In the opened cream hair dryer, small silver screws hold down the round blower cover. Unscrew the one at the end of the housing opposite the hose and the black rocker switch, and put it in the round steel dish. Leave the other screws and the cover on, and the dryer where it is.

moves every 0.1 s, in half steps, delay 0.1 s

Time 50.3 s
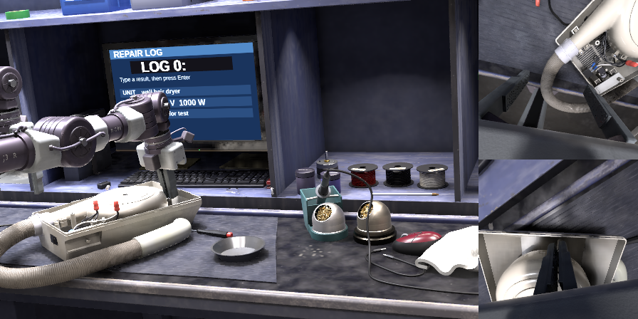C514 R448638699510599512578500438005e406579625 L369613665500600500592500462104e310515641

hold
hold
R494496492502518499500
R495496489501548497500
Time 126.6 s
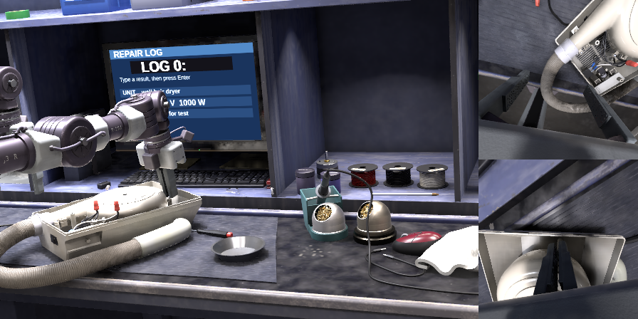C514 R448637699510599512579500438005e406579625 L369613665500600500592500462104e310516641

hold
R495496493500500500510
R495496493500500500505
hold
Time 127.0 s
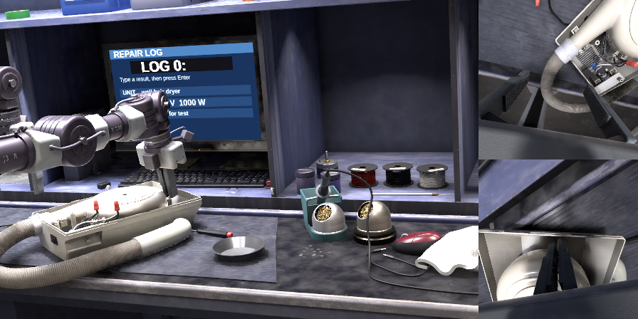C514 R448637699510599513579500438006e406578625 L369613665500600500592500462104e310516640

hold
R494498492502518499500
R495498489501550497500
R497498488503576497500
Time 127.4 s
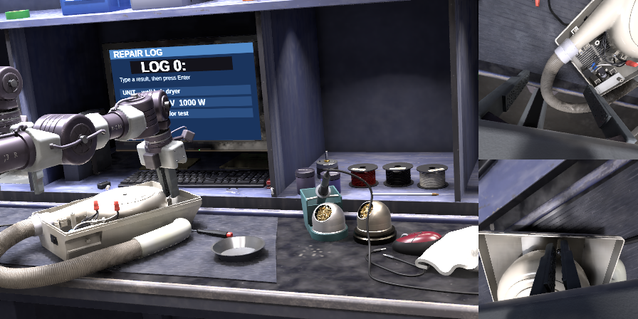C514 R449637699510599512576500436011e406579625 L369613665500600500592500462104e310516640

R497496488504584494500
R499496487505586491500
R498496486506584489500
R496496486506566489500
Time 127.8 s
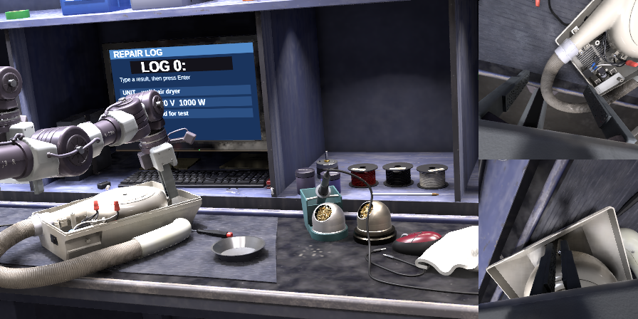C514 R449637698519598507531500405011e403584626 L369613665500600500592500462104e310516641

R493498490503536492500
hold
hold
hold
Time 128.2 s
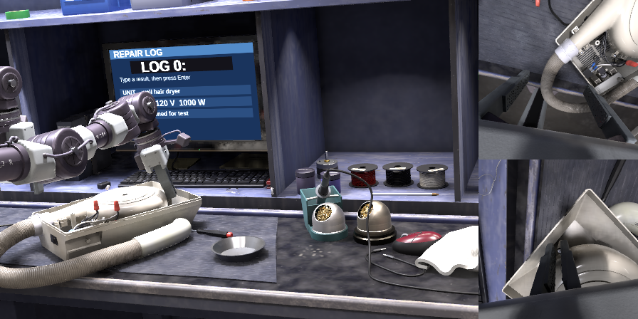C514 R449637697525597502501502400011e400586627 L369613665500600500592500462104e310516640

R495496493500498500489
hold
hold
hold
